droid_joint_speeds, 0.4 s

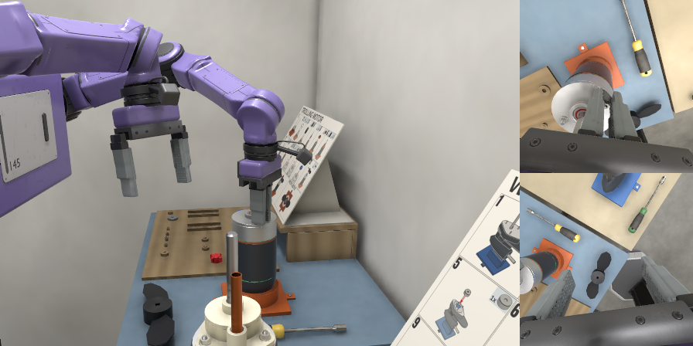R joints 123 46 77 121 -37 -113 -31, 413 -147 335, 13 -11 -98, -63 -77 0, 94. L joints 110 7 59 68 95 87 1, 574 23 215, 0 0 -100, -42 -91 0, 13. Torso joints 746. Base. Camera 598 -827 535, -3 97 -26, 100 3 0

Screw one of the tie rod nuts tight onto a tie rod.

[0.00, 0.00, 0.00, 0.00, -0.01, 0.00, 0.00, 0.00, 0.01, 0.01, 0.02, 0.08, -0.01, -0.03, -1.90, 0.92, 0.002, 0.000, 0.000, 0.000]
